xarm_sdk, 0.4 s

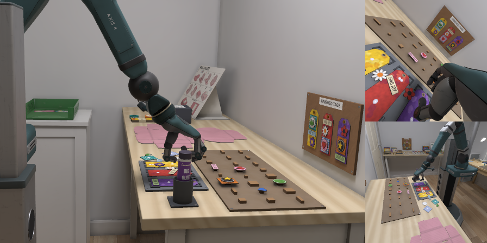R 98 -485 46, -1 0 -100, 6 -100 0, 22, tips 16 21 106, 17 73 108, 6 44 75. Base. Camera -942 -298 343, 97 -17 -17, -16 -99 4
arm.set_servo_cartesian([97.9, -484.7, 45.7, -180.0, 0.5, 3.5])
arm.set_gripper_position(199)
arm.move_thumb(16.5, 20.7, 106.3)
arm.move_index(16.6, 72.8, 107.7)
arm.move_middle(6.3, 43.5, 74.6)
base.move(0.0, 0.0, 0.0)

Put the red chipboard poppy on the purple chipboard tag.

arm.set_servo_cartesian([115.2, -486.2, 31.0, -180.0, 0.5, 5.2])
arm.move_thumb(16.5, 20.3, 106.2)
arm.move_index(16.6, 72.6, 107.9)
arm.move_middle(6.3, 43.5, 74.7)
